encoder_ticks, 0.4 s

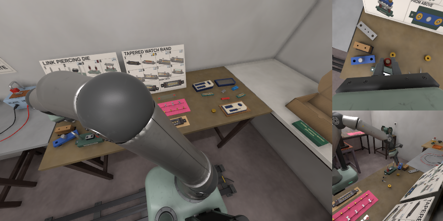R joints -67 25 -13 92 -12 42 -141, 415 488 133, 40 18 -90, 41 -91 0, 20. Torso joints 380. Base. Camera 6 133 585, 60 -14 -79, -23 -97 0
1284,2334,1898,3093,1916,2527,443,20,380,0,0,2048

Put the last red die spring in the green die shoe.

1215,2298,1910,3113,1900,2542,452,0,380,0,0,2048
